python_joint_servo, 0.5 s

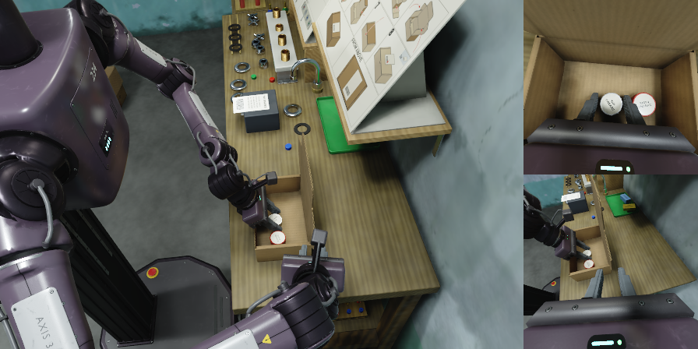R joints 36 61 -43 97 -60 19 36, 497 -178 177, 16 76 -63, 98 -20 0, 27. L joints 26 28 -74 103 -11 -74 85, 432 13 20, 52 -1 -86, -3 -100 0, 46. Torso joints 798. Base. Camera 416 -567 916, -1 64 -77, 99 -8 -8
right.servo_j([0.630, 1.066, -0.753, 1.692, -1.045, 0.325, 0.626])
right.gripper.move(0.027)
left.servo_j([0.462, 0.490, -1.287, 1.804, -0.190, -1.294, 1.480])
left.gripper.move(0.046)
torso.move(0.798)
base.move(0.000, 0.000, 0.000)

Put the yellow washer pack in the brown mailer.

right.servo_j([0.630, 1.066, -0.753, 1.693, -1.045, 0.324, 0.627])
left.servo_j([0.205, 0.476, -0.869, 2.078, -0.362, -1.481, 1.292])
left.gripper.move(0.064)
